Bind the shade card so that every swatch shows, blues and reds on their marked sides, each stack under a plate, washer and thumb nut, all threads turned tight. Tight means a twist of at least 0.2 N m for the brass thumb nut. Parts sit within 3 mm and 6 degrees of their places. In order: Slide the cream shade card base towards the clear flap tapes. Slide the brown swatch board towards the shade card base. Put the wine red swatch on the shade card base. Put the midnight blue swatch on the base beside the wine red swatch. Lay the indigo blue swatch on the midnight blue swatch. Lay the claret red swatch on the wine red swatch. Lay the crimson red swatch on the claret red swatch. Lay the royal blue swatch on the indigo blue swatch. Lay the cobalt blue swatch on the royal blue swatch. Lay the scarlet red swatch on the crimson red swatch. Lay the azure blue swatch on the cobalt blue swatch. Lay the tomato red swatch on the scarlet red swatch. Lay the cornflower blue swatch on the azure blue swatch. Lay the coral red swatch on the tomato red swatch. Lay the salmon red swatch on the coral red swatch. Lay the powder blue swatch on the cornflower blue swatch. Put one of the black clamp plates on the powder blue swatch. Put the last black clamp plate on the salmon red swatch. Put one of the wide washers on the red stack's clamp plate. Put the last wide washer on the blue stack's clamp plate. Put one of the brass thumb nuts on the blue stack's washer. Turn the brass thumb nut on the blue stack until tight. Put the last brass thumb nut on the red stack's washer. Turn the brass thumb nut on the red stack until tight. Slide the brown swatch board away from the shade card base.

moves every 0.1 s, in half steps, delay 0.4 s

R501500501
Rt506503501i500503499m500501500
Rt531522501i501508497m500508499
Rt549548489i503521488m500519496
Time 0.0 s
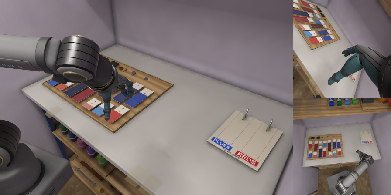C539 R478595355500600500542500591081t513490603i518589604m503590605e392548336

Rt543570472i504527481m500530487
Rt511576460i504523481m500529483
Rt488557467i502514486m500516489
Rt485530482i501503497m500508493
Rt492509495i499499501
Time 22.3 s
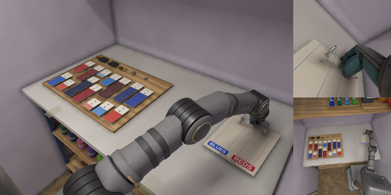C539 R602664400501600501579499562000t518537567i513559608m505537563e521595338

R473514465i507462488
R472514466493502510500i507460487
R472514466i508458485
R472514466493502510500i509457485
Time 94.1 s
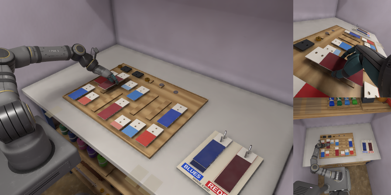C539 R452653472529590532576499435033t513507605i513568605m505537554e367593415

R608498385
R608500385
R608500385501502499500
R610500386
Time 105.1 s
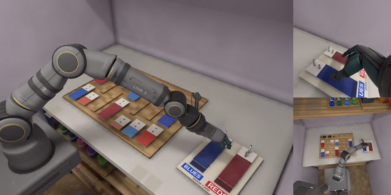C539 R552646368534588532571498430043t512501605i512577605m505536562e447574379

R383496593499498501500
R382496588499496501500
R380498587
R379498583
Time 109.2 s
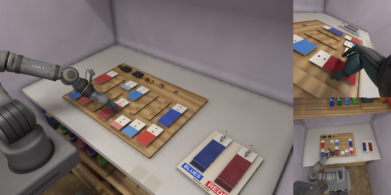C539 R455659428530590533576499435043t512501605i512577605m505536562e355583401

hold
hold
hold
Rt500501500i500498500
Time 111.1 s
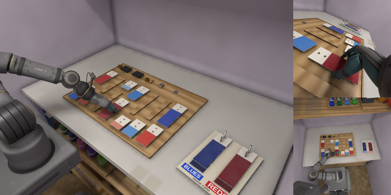C539 R455662428529590533576499435033t513507605i513569606m505537561e355584402

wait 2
R504478499m500500498
R510456496
R525428489
R548416480m500501498
R578422467500502500500
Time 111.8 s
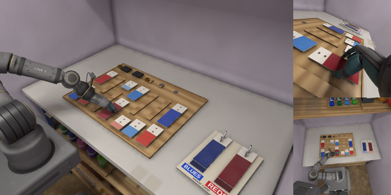C539 R455662428529590533576499435033t513507604i512568605m505537556e355584402

R606438456
R626460447501504499500
R635476443
R637488439501504499500
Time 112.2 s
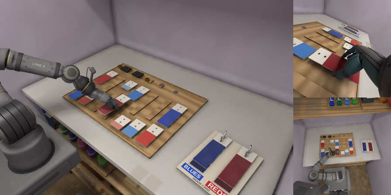C539 R457653426529590533576499435033t513507604i512568605m505537554e356580400

R638492437
R637492433501504499500
R637492433
R634494430
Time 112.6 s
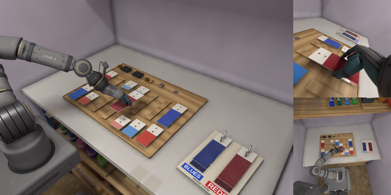C539 R475645419530590532575499434033t513507604i512568605m505538553e370572404

R634496427503502497500
R631496424
R630498423503504497500
R627498420t500516499i502484498
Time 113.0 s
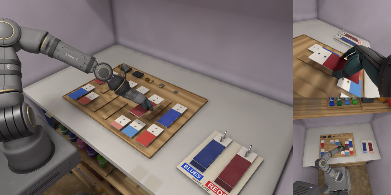C539 R496644410530590532574500432033t513507604i512568605m505538553e392566406

R624500417
R623502413501502499500
R620504410501502499500
R617508405501504499500
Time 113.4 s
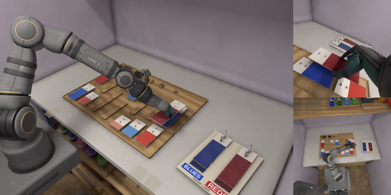C539 R516644398531589533573499432033t513507604i512568605m505538553e413564401

R613510403
R610512400
R608512399501502499500
R606512402
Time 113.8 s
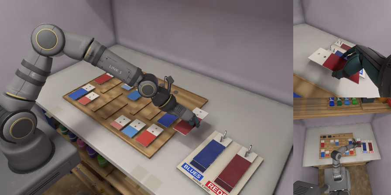C539 R536644385532589532572499431033t512507605i513568605m505538553e431567393

R600514408503502497500
R584516423501502499500
R566518439
R541520464
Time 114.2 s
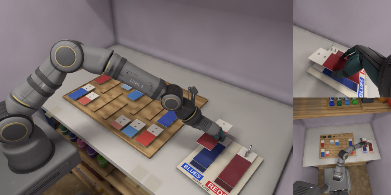C539 R553645369533589532571499429033t512507605i513568605m505538553e446575382

R520520483
R507518496
R501514501
hold
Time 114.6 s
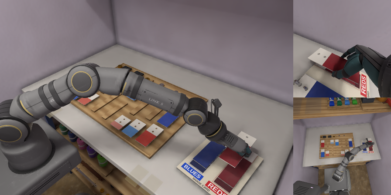C539 R568647356534589532570499429033t512507605i513568605m505538553e457588371

Rt502516499
hold
hold
hold
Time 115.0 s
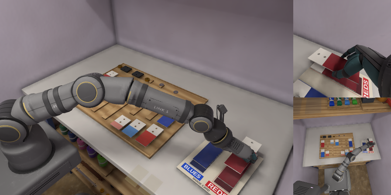C539 R570650353534588532570499429033t512507605i513568605m505538553e459592368

hold
R497498500
hold
hold
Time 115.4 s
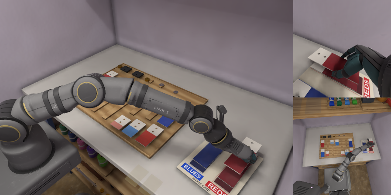C539 R570650354534588532570499428033t513507605i513568605m505538553e459592369

hold
hold
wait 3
R499504501500502500500
R500508503499502501500
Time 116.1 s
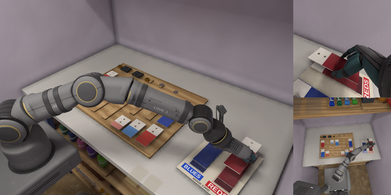C539 R570650354534588532570499429033t513507605i513568605m505538553e459592369

R500512503
R500512503
R500510500
hold
R499506499
R497504500
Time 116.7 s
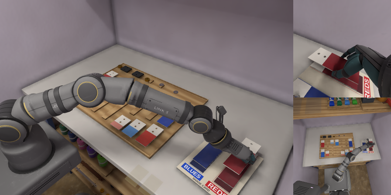C539 R570651354534589531569499428033t513507605i513568605m505538553e459593369

R499504501
R499504504
R500504503
R500504500
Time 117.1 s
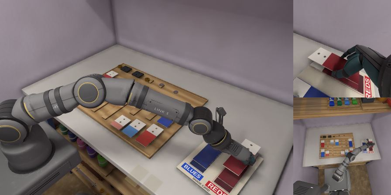C539 R570653354534589531569499428033t513507605i513568605m505538553e459593369

R500504500
R500504500
hold
hold
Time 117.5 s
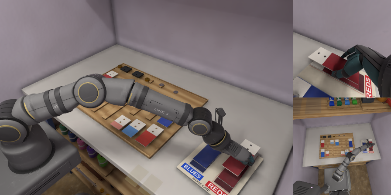C539 R570653354534589531569499428033t513507605i513568605m505538553e459593369

hold
R500502500
R500508500
R500516500
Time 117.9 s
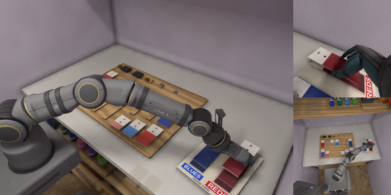C539 R570654354534589531569499428033t513507605i513568605m505538553e459594369

R500522500
R500530500
R500534500
R500532500
R500524500
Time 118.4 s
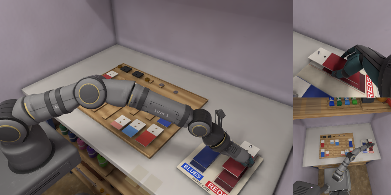C539 R570655354534589531569499428033t513507605i513568605m505538553e459594369

hold
R499508501
R499504501
hold
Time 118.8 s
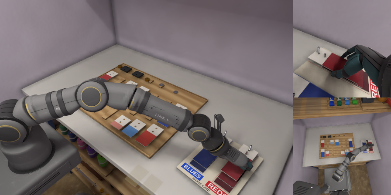C539 R570660354534589531569499428033t513507605i513568605m505538553e460597369

hold
Rt501508499i500492499
Rt499500500i500499500
Rt500499500i500501500
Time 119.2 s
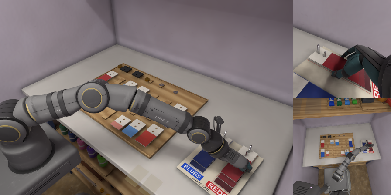C539 R570662354534589531569499428033t513508605i513569605m505538553e460598369

Rt500498500i500501500
Rt500498500i500502500
Rt500497500i500502500
Rt500493500i500507500m500499503
Rt500492500m500500505
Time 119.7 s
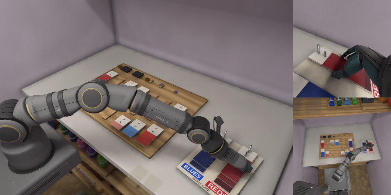C539 R570662354534589531569499428035t513506605i513570605m505538553e460598369

Rt499493500i500504500m500500505
Rt499495499m500500505
R500488503m500499504
R497466506t499499500m500499504
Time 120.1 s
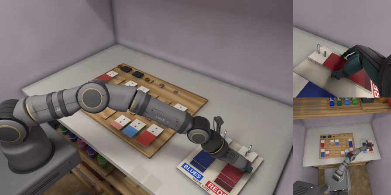C539 R570662354534589531569499428039t513504605i513574605m505538553e460598369

R487442516499500501500t500503500
R473424533496498504500t500504500
R454426558494498506500t500504500
R434440584492496509500
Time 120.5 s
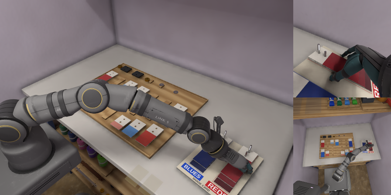C539 R570662354534589531569499428048t513497604i513578605m505537560e460598369

R418462602493496510500
R409480612490496510500
R404492616490496510500
R404496619490496510500
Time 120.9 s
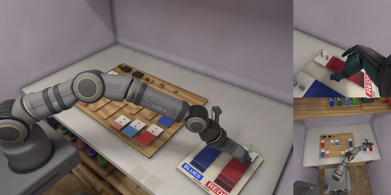C539 R567652358532590530570499428044t513500604i513578605m505536562e457590373

R404498619490496510500
R406498618490496510500
R406500618490494510500
R406502618490494510500
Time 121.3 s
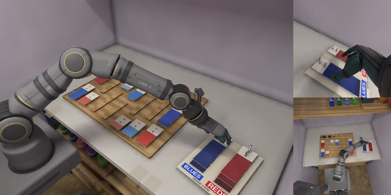C539 R553648374528592527571499430044t512500604i513578605m505536562e447579387

R407508616490494510500
R410518611490496510500
R423530595492496509500
R442542570
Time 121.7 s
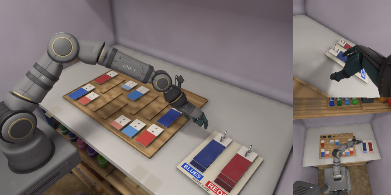C539 R538647392522595522573499432044t512500604i513578605m505536562e434575399

R466544543496498504500
R483538520
R494524509
hold
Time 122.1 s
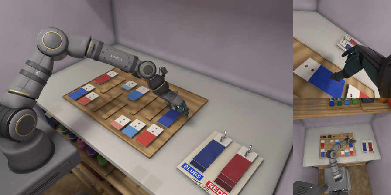C539 R524650410517597518575499434044t512500604i513578605m505536562e422576408

hold
hold
hold
hold
